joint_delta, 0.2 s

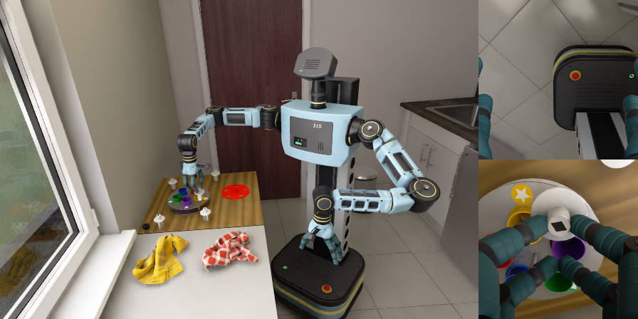R joints 91 73 -94 100 90 -87 7, 462 -378 831, 0 0 -100, 94 34 0, 13, tips 19 -14 130, 19 15 131, -19 7 127, -19 -7 128. L joints 42 53 -60 119 -119 93 -33, 390 197 718, 0 0 -100, 0 -100 0, 112, tips 19 66 131, 19 -66 131, -19 -66 131, -19 66 131. Torso joints 577. Base. Camera 1186 568 1493, -67 -61 -42, -65 76 -8

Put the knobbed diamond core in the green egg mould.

R507504518378502474548487t500507498i500488495m500497499r500502499 B500500500
